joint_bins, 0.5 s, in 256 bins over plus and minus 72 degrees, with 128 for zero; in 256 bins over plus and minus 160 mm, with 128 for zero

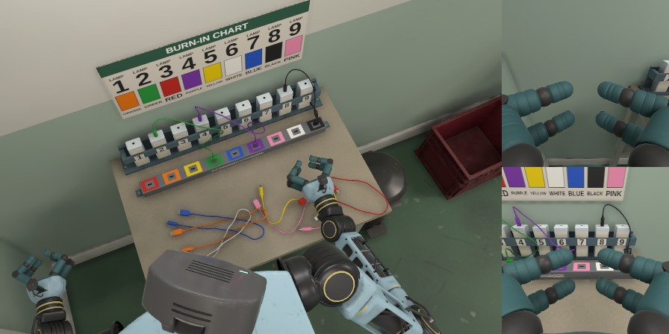R joints -50 32 14 124 70 11 53, 420 -366 974, 100 0 -9, 0 -100 1, 22, tips 19 -19 109, 19 19 109, -19 19 109, -19 -19 109. L joints -47 21 18 125 -13 3 131, 421 363 979, 100 -1 -10, -1 -100 1, 22, tips 19 19 109, 19 -19 109, -19 -19 109, -19 19 109. Torso joints 771. Base. Camera -39 -49 2125, 39 -14 -91, -36 -93 -1

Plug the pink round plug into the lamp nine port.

128 130 128 127 128 130 130 51 128 128 128 128 128 128 128 128 128 128 128 128 128 128 128 129 128 128 128 50 128 128 128 128 128 128 128 128 128 128 128 128 128 128 82 128
